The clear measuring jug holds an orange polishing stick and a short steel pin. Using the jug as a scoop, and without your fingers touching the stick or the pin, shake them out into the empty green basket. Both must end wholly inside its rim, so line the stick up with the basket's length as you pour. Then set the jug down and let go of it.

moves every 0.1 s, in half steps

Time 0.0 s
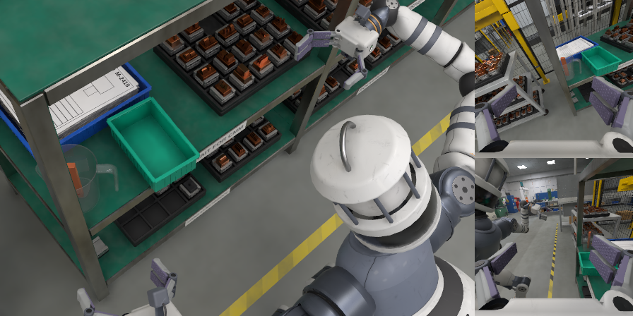C560 R570711428431509428429511570120e664719432 L476723316447541575585531543120e508761244

hold
R500504500 L500506500
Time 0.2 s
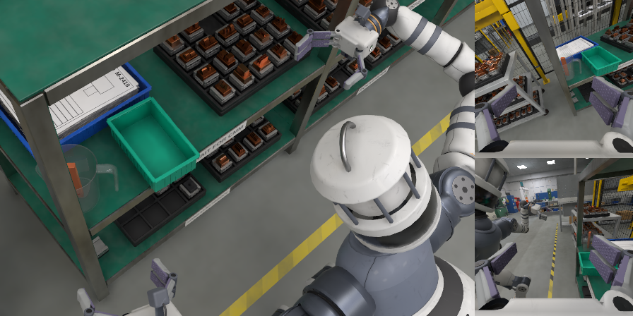C560 R570711428431509428429510570120e664719432 L476723316447541575585531543120e508761244

R498518501e500506500 L498516501e498516501
R498534501e501518502 L498532501e495530504
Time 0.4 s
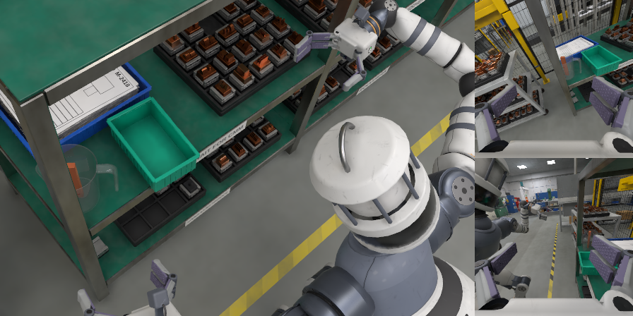C560 R569714428431508428429511570120e664720432 L476725316447541575585531543120e508762244

R497548503499500498500e500534503 L498546501499500498500e492546506
R500556503e503542503 L498556501e499558508
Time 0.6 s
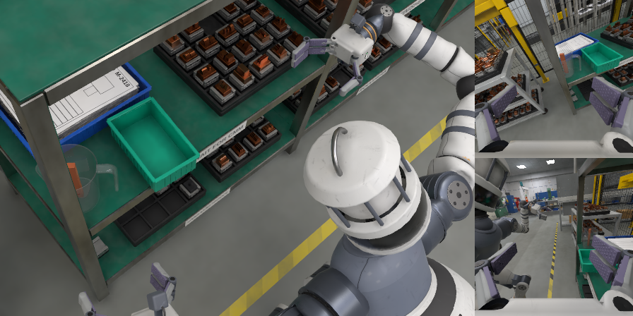C560 R569719428431509428429511570120e665723432 L475730316447541574585531543120e507766245

R500560503e503544503 L497560503e502560509
R500554500e503546503 L498554501e497556508
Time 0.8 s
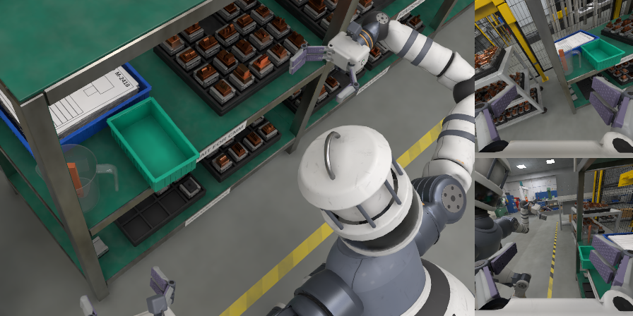C560 R569725428431509428429511570120e665727432 L475737316447541574585531543120e508773246

R498550501e501548504 L498550501e491550508
R500548500e501550504 L500548500e491550508
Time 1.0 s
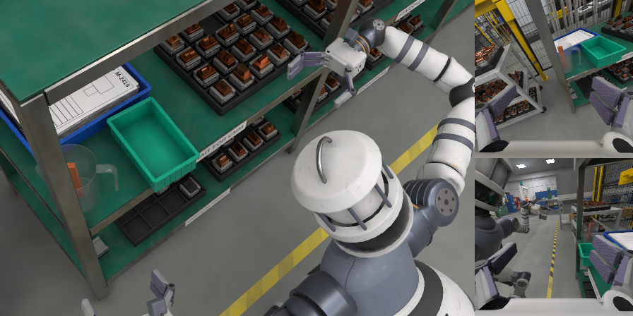C560 R569730428431509428429511570120e665732432 L475741317447541574585531543120e507778247

R500550500e501554504 L500550500e494552508
R500546500e501552504 L500548500e494550505
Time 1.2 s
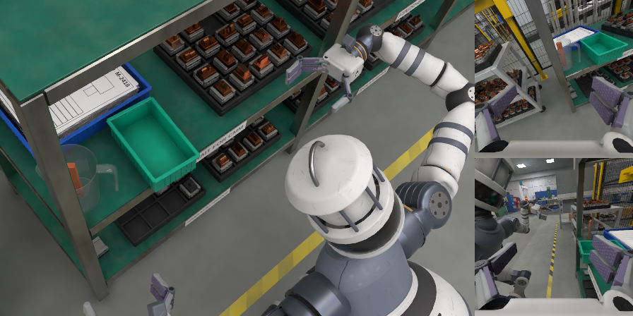C560 R569735428431509428429511570120e665737433 L475746316447541574585531543120e506784247

R502546499e501554504 L500546500e494548505
R502540499e502556506 L502542499e491544505
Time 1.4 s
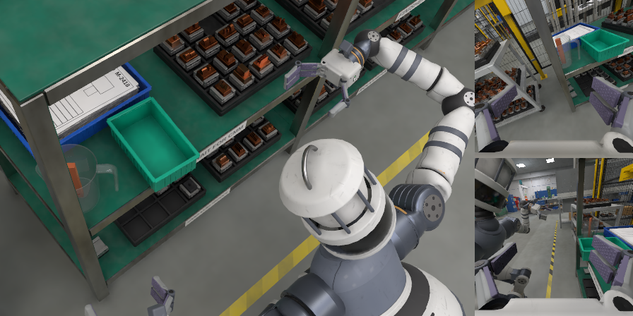C560 R569740428431509428429511570120e665743433 L475751316447541574585531543120e506788248

R503532497e502556506 L502532499e488536505
R503518497e501544504 L502520499e487522500
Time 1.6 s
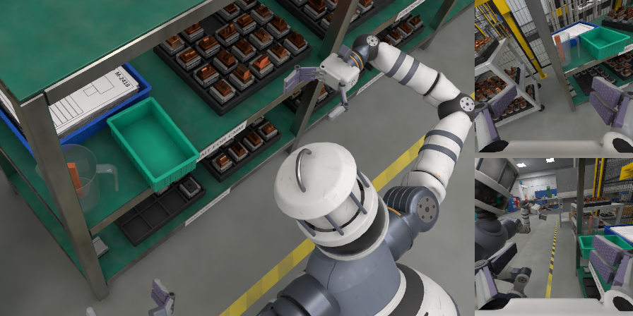C560 R569742428431509429429511570120e666748434 L475754316447541574585531543120e505792248

R502506496501500502500 L502506499501500502500e491508502
Le499502498
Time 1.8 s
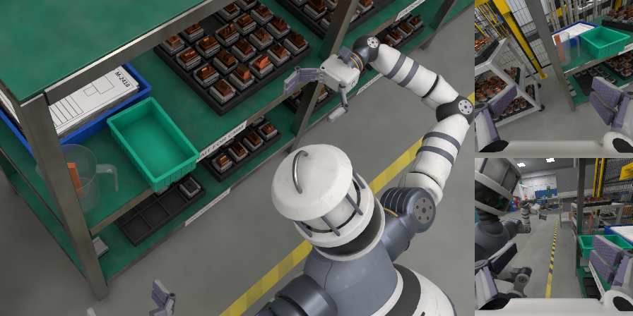C560 R570742427431509429429510570120e666751434 L476754316447541574585531543120e504793248

R500500500
hold
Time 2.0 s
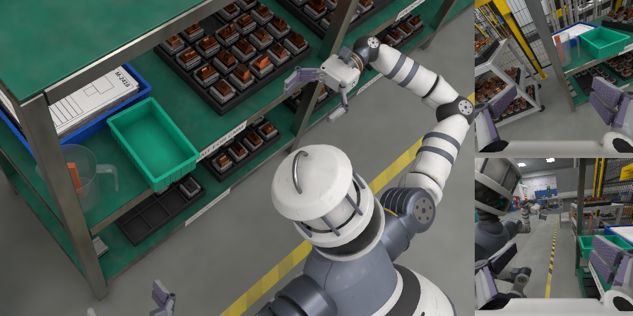C560 R570742428430509429429510570120e666752434 L476754316447540575585531543120e504793248

hold
R479502491500500500495
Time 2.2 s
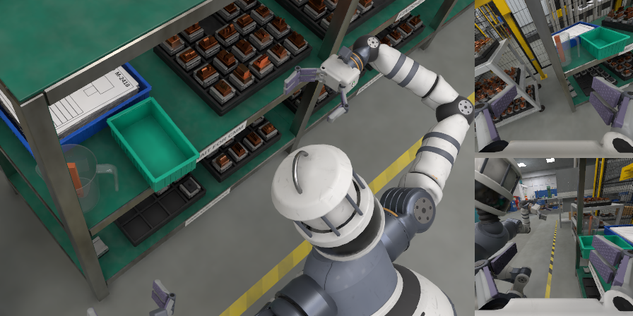C560 R569742428430509429429510570120e666751434 L476754316447540575585531543120e504793248

R453504482500500500490
R424506470e454498526
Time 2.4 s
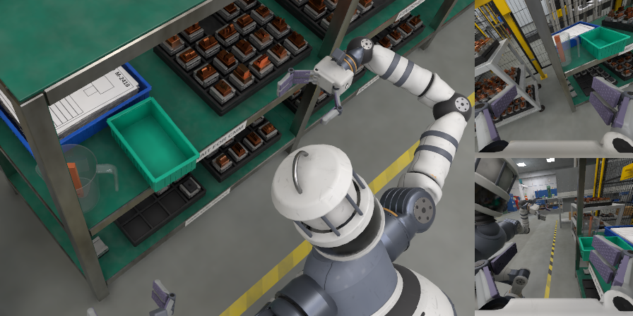C560 R564743425431509428429510570120e664750435 L476754316447540575585531543120e504793248

R404508461500500500485e438504532
R394510456e425506535
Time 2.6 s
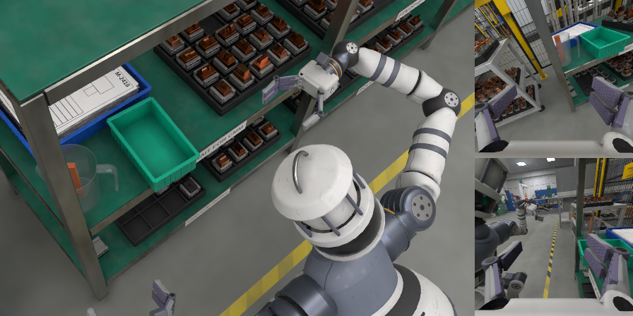C560 R554744421431509428429510569105e658750438 L476754316447540574585531543120e504793248

R391508456498502501493e420498529
R391508459500506500500e420492523
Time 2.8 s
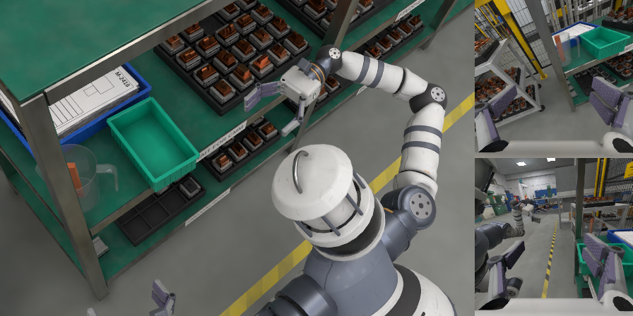C560 R543744417431509428429510569100e650750441 L476754316447540574585531543120e504793248

R390510457502510499495e423488518
R390512457502516499500
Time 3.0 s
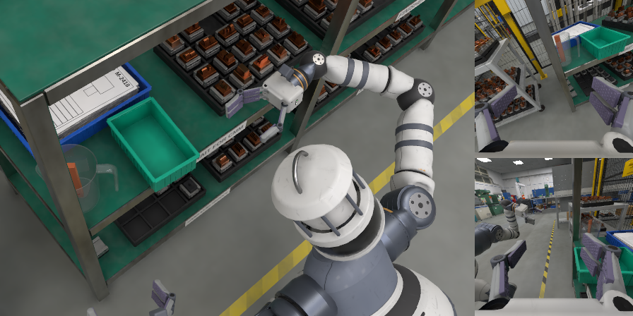C560 R532745412429510430431510572095e641749443 L476754316447540574585531543120e504793248

R391512459504522499495
R391512459504524499500
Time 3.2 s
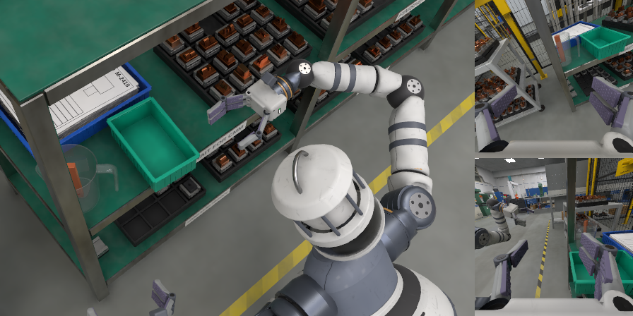C560 R522746408425511435436509576090e634747444 L476754316447540574585531543120e504793248

R390512460506526498494
R388514461506528498500
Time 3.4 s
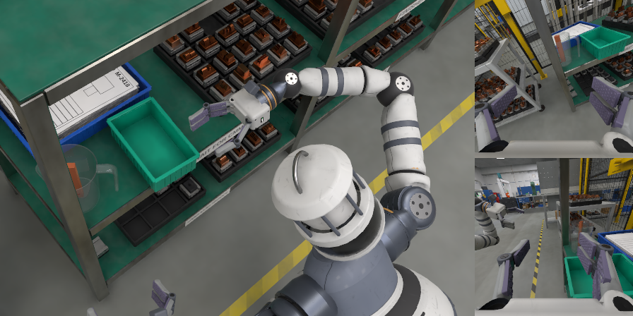C560 R510748404420513441442509581085e626744443 L476754316447541574585531543120e504793248

R389514463506530498495
R391518462506532498500
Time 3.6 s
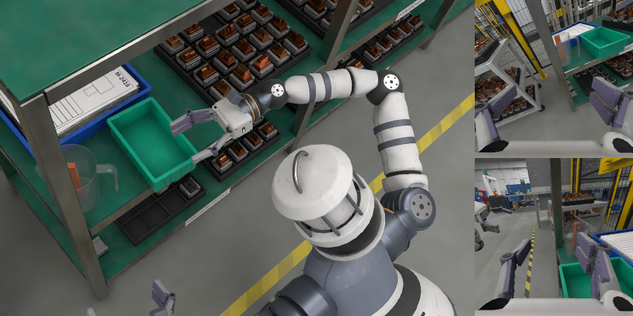C560 R500749400415515449450508586080e617741441 L476754316447541574585531543120e504793248

R392520463507534496495
R395522466509538495500
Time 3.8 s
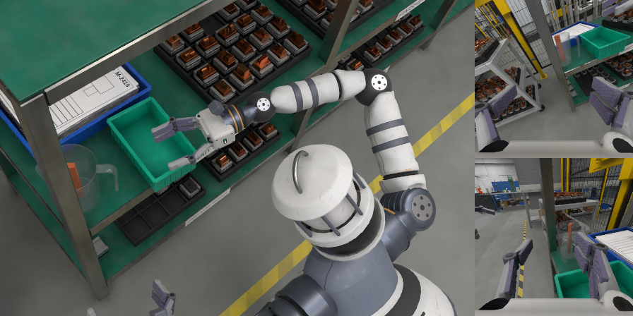C560 R489751397410517459460506591075e608736438 L476754316447541574584531543120e504793248

R404524471509540495495
R421524478509540495500
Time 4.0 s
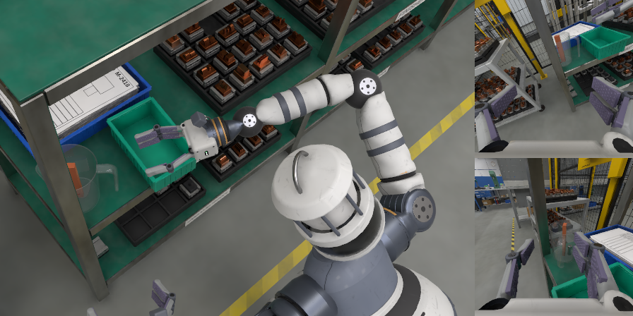C560 R480754394406520472472504596070e599730431 L476754316447541574585531543120e504793248

R440522485507538496495e436452431
R464518494507530496500e456472451
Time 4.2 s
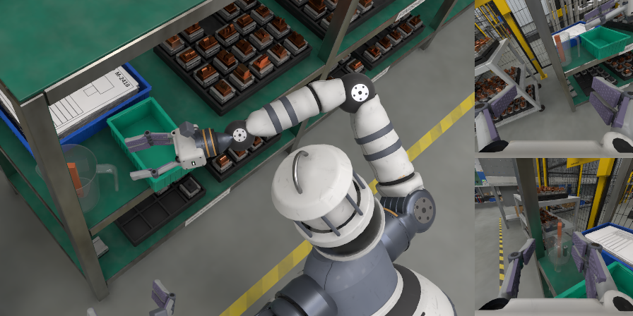C560 R474756392404521483483502599065e592726425 L476754316447541574585531543120e504793248

R480514498506522498500e473488471
R491508502e487494485
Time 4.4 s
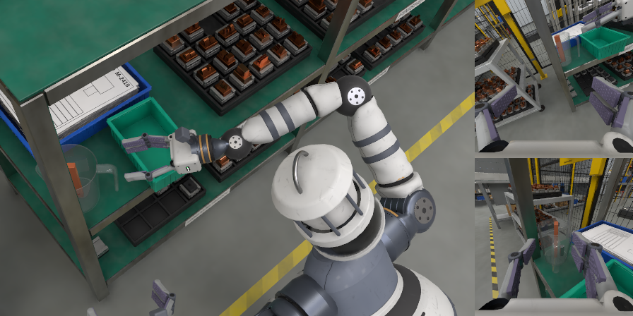C560 R473757392403522489489501599065e589724422 L476754316447540574585531543120e504793248

Re495498494
hold
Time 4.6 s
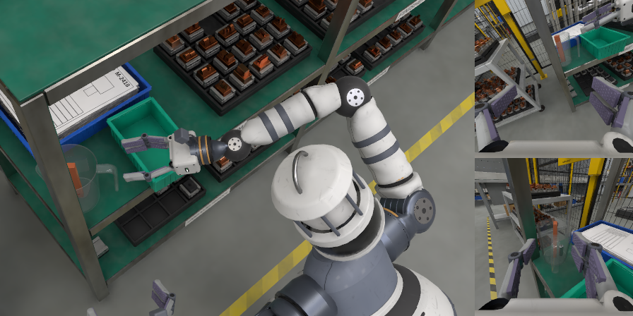C560 R472757393403522490490500600065e589724421 L476754316447540575585531543120e504794248

hold
hold
R492514499
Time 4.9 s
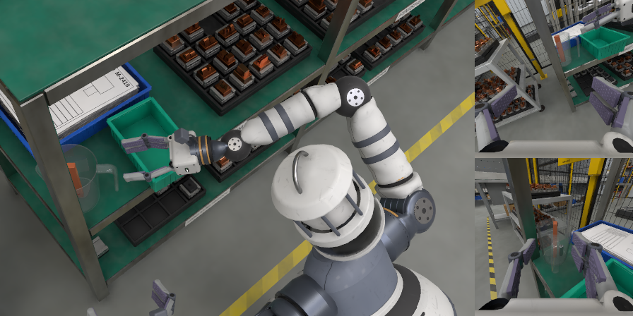C560 R472757392403522490490500600065e589724421 L476754316447540575585531543120e504794248

R480528498e478536508
R466544497500502500500e464550504
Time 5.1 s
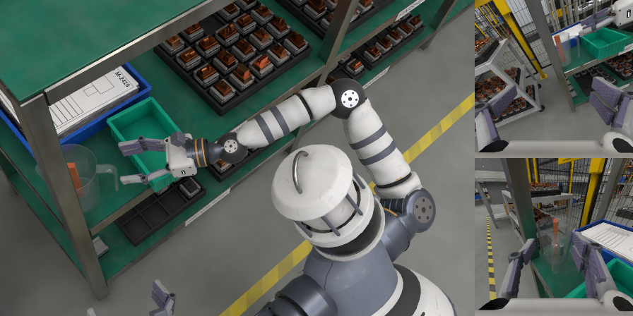C560 R470761392403523490490501600065e587727421 L476754316447540575585531543120e504794248

R459550498500502500490
R455550496 L499500498
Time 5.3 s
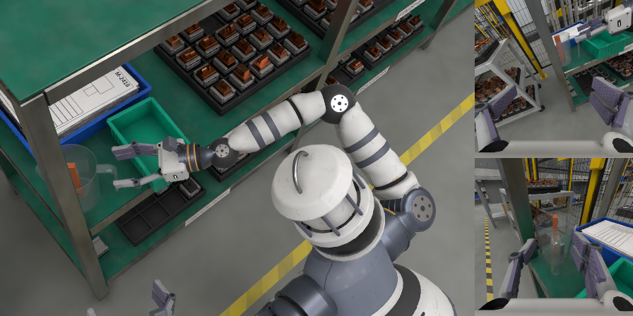C560 R465766392403523491491501600065e583732421 L476754316447540575585531543120e504794248

R459544498500500500480
R470532499
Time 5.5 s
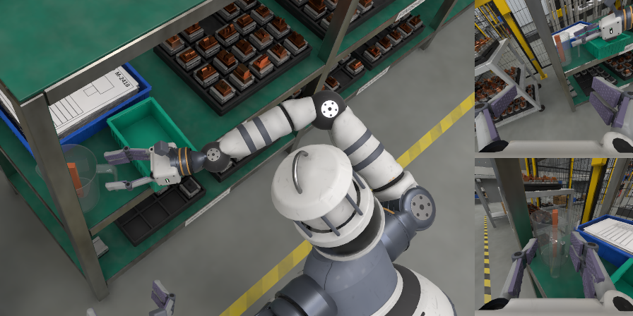C560 R461770392403523491490501600049e579737420 L475754316447541574585531543120e504794248

R483520499
R492510499
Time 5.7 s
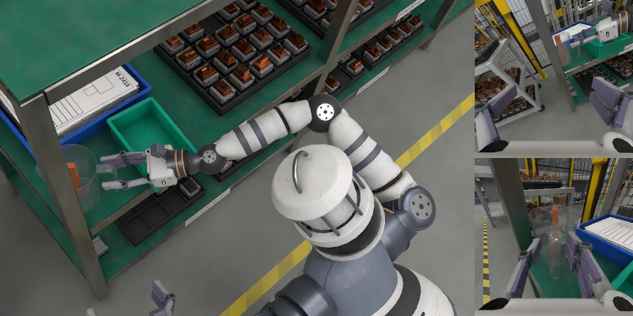C560 R460772391403523491490500600045e577739419 L475754316447540575585531543120e504794248

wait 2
R501500502500500500460
R500500500500500500460
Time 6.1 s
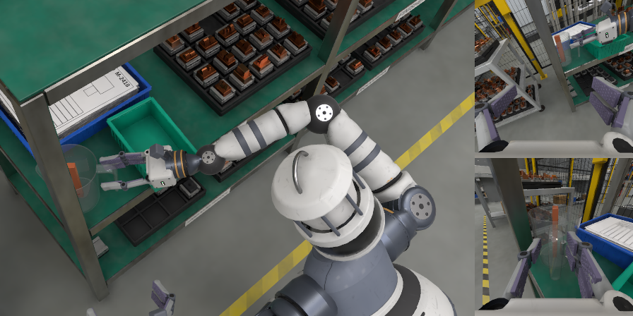C560 R460772391403523491491500600045e577740419 L475754316447540575585531543120e504794248

R500500500500500500460
hold
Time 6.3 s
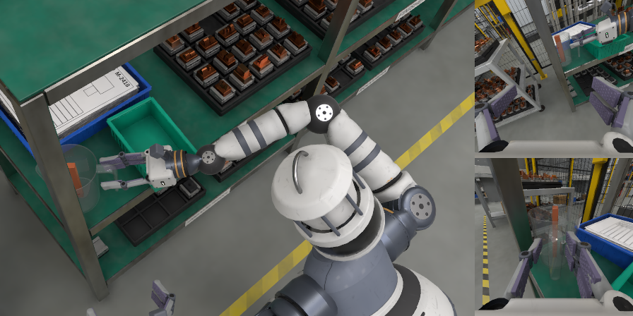C560 R460772391403523491491500600034e577740419 L475754316447540575585531543120e504794248

R500500500500500500466
hold
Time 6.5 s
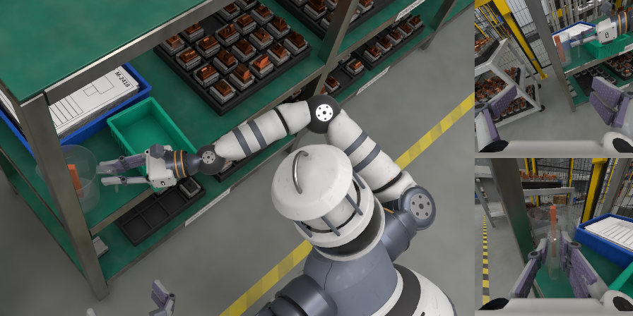C560 R460772392403523491491501600020e577740419 L475754316447540575585531543120e504794248

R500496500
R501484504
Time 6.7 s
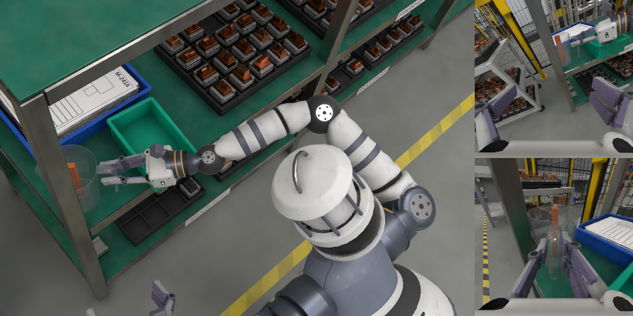C560 R460772392403523491491501600020e577740419 L475754316447540575585531543120e504794248

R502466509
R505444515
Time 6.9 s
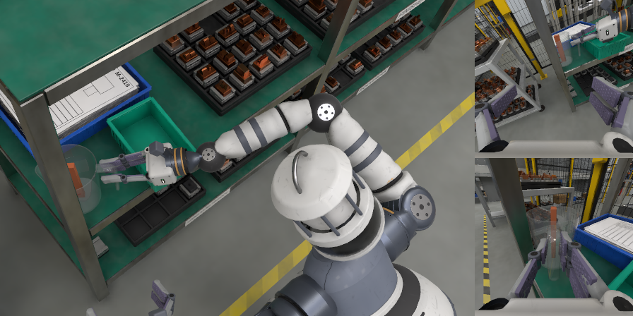C560 R460769392403524491490501600021e577737418 L475754316447540575585531543120e504794248

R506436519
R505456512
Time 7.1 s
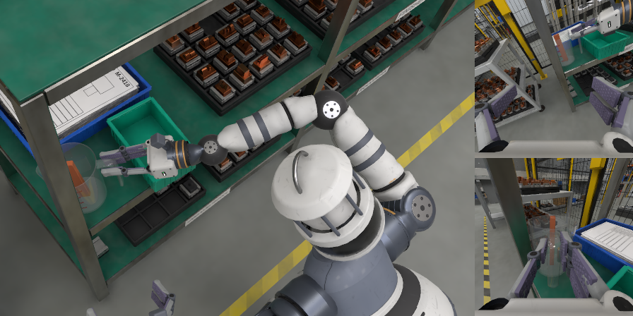C560 R461763394403523491491500600022e579733418 L475754316447540575585531543120e504794248

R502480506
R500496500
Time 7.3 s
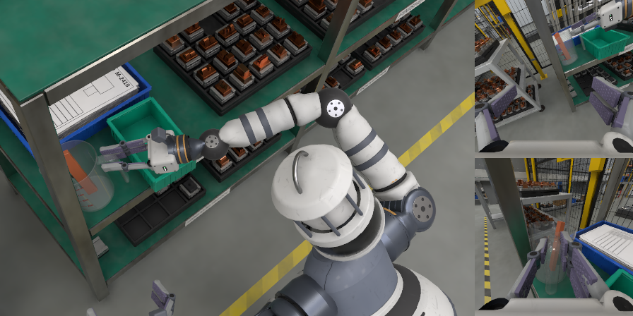C560 R461760395403523491490500600022e580731417 L475754316447540575585531543120e504794248

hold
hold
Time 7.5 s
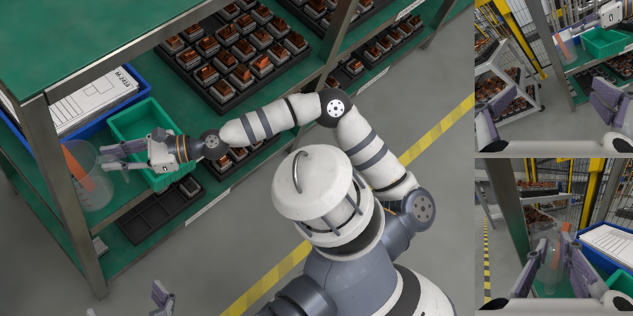C560 R461760395403523491491500600022e580731417 L475754316447540575585531543120e504794248

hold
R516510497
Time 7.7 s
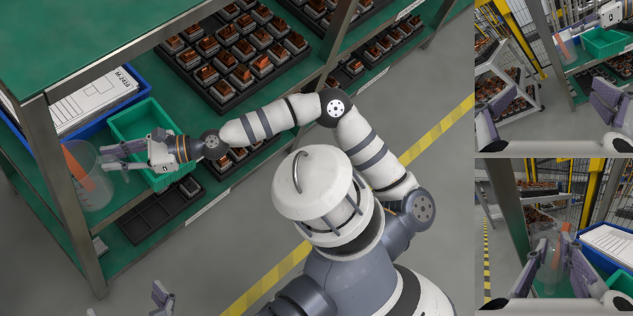C560 R461760395403523491491500600022e580731417 L475754316447540575585531543120e504794248

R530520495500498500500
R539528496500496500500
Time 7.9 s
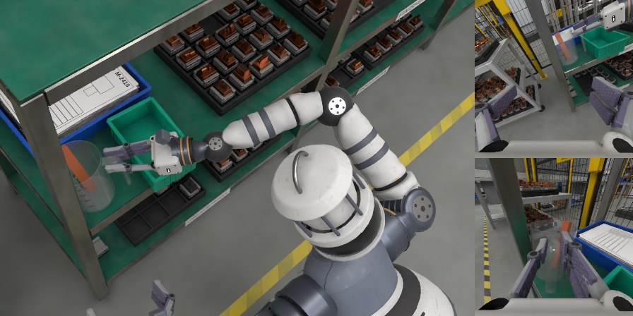C560 R464762394403522491491500600022e582732420 L475754316447540575585531543120e504794248

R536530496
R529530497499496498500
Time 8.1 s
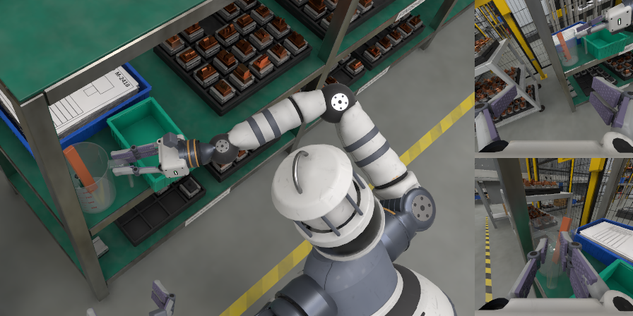C560 R467764394403522490490500599022e584734423 L475754316447540575585531543120e504794248

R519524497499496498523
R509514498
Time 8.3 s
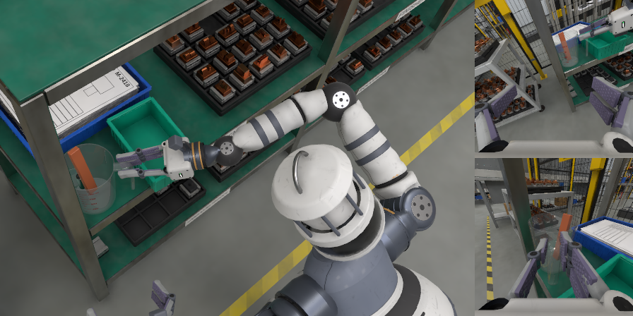C560 R470766394403521489488500599022e585736426 L475754316447540575585531543120e504794248

hold
hold
